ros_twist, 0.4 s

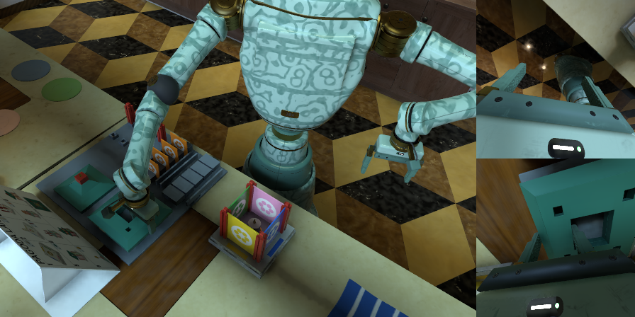R 585 -349 56, 0 0 -100, -41 -91 0, 58. L 348 296 218, -1 -1 -100, 0 -100 1, 110. Base. Camera 1108 12 1009, -66 -12 -74, -23 97 5

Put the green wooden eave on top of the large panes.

right_twist: {linear: {x: -0.001, y: 0.008, z: 0.066}, angular: {x: 0.00, y: 0.00, z: 0.00}}
right_gripper: {position: 0.047}
left_twist: {linear: {x: 0.000, y: 0.000, z: 0.000}, angular: {x: 0.00, y: 0.00, z: 0.00}}
left_gripper: {position: 0.110}
cmd_vel: {linear: {x: 0.000, y: 0.000}, angular: {z: 0.000}}
